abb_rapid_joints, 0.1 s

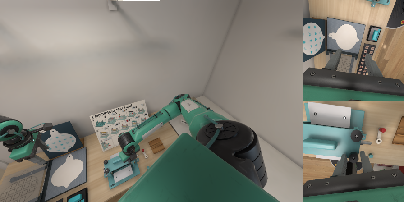R joints 53 43 -93 120 52 -80 -98, 392 -152 136, 0 0 -100, -2 -100 0, 33. L joints 102 33 -115 96 -82 70 -48, 608 158 333, 0 0 -100, -95 31 0, 59. Torso joints 864. Base. Camera 118 -58 843, 54 -52 -66, -69 -73 0
T_ROB_R: MoveAbsJ [53.5,43.0,-93.2,120.1,51.8,-80.0,-97.6], vmax, fine, tool0;
T_ROB_R: g_MoveTo 33.3;
T_ROB_L: MoveAbsJ [101.5,32.8,-115.1,96.4,-82.3,70.2,-47.7], vmax, fine, tool0;
T_ROB_L: g_MoveTo 59.5;
Set_torso [864.0];
Set_base [0.0,0.0,0.0];

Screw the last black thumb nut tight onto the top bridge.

T_ROB_R: MoveAbsJ [53.4,42.9,-93.0,120.0,51.9,-80.1,-97.2], vmax, fine, tool0;
T_ROB_R: g_MoveTo 0.3;
Set_base [0.0,0.1,0.0];
